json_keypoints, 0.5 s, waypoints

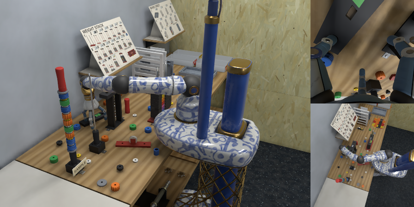R 622 80 34, -12 1 -99, -99 6 12, 121, tips 0 -69 146, 59 34 146, -58 34 147. Base. Camera -383 1286 955, 40 -79 -46, -90 -45 0
{"arm": {"points": [636.1, 77.9, 152.9, 691.1, 75.1, 25.2, 551.9, 84.0, 42.4], "thumb": [0.0, -69.4, 146.4], "index": [59.0, 34.0, 146.3], "middle": [-58.3, 33.5, 147.0]}, "base": [0.0, 0.0, 0.000]}

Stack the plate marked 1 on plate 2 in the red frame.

{"arm": {"points": [654.2, 33.2, 193.9, 719.4, 18.6, 71.8, 581.8, 49.8, 76.2], "thumb": [0.0, -68.3, 146.4], "index": [59.1, 34.0, 146.2], "middle": [-58.6, 33.7, 147.0]}, "base": [0.1, 0.0, 0.000]}
